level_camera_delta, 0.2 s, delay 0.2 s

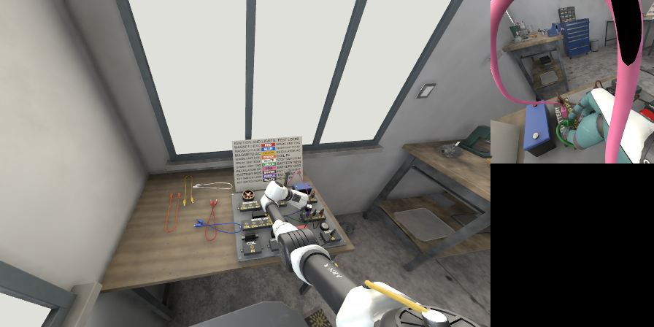R 302 679 574, 35 72 60, 86 0 -50, 8, tips 15 30 124, 15 63 126, 7 43 74, -10 40 66, -22 39 59. Base. Camera 740, 0 62 78, 100 -1 0

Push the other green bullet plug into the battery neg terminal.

R500487499t500500500i500500500m500500499r500500500l501500500 B500500500
